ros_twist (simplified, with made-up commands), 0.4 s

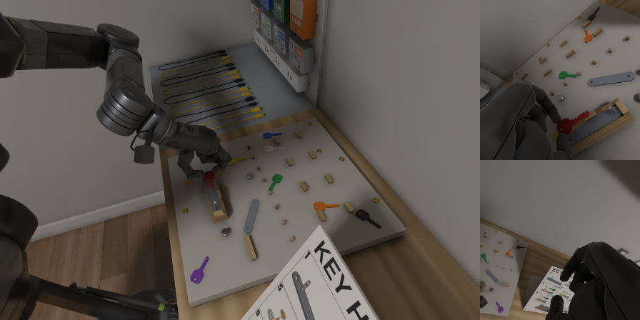R 298 46 563, 0 0 -100, 100 0 0, 11, tips 18 29 106, 17 65 108, 6 44 74, -10 40 66, -21 39 60. L 355 219 79, 1 0 -100, -96 -27 -1, 8, tips 18 -31 106, 18 -62 108, 6 -45 63, -10 -42 56, -22 -42 51. Base. Camera 472 -204 533, -8 71 -70, 99 -1 -12

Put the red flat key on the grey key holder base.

right_twist: {linear: {x: 0.000, y: 0.000, z: 0.000}, angular: {x: 0.00, y: 0.00, z: 0.00}}
right_gripper: {position: 0.011}
right_thumb: {thumb_x: 0.000, thumb_y: 0.000, thumb_z: 0.000}
right_index: {index_x: 0.000, index_y: 0.000, index_z: 0.000}
right_middle: {middle_x: 0.000, middle_y: 0.000, middle_z: 0.000}
right_ring: {ring_x: 0.000, ring_y: 0.000, ring_z: 0.000}
right_little: {little_x: 0.000, little_y: 0.000, little_z: 0.000}
left_twist: {linear: {x: -0.005, y: -0.009, z: -0.016}, angular: {x: -0.01, y: 0.02, z: 0.00}}
left_gripper: {position: 0.000}
left_thumb: {thumb_x: 0.000, thumb_y: 0.000, thumb_z: 0.000}
left_index: {index_x: 0.000, index_y: 0.000, index_z: 0.000}
left_middle: {middle_x: 0.000, middle_y: 0.000, middle_z: 0.000}
left_ring: {ring_x: 0.000, ring_y: 0.000, ring_z: 0.000}
left_little: {little_x: 0.000, little_y: 0.000, little_z: 0.000}
cmd_vel: {linear: {x: 0.000, y: 0.000}, angular: {z: 0.000}}
